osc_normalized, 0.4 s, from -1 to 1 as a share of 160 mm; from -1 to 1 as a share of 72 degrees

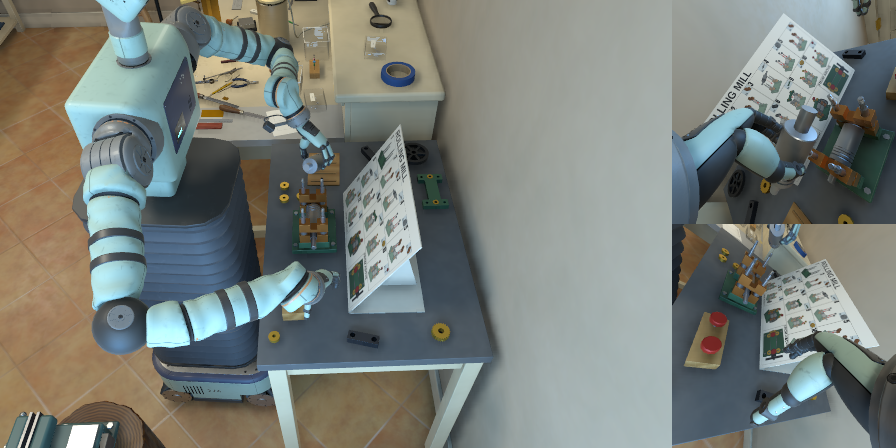R 401 -312 171, 0 0 -100, 50 87 0, 81, tips 13 -10 103, 18 88 105, 3 89 105. L 362 82 212, -4 -5 -100, -94 34 2, 36, tips 13 -15 105, 18 -63 105, 3 -63 106. Base. Camera 466 -918 1113, -3 66 -75, 100 5 0

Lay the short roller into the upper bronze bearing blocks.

[0.001, -0.011, -0.004, 0.000, 0.000, 0.000, -1.00, 0.000, 0.000, 0.000, 0.000, 0.000, 0.000, 0.000, 0.000, 0.000, -0.029, -0.379, -0.182, 0.036, -0.018, 0.303, 0.49, 0.000, 0.000, 0.000, 0.000, 0.000, 0.000, 0.000, 0.000, 0.000, 0.000, 0.000, 0.000]
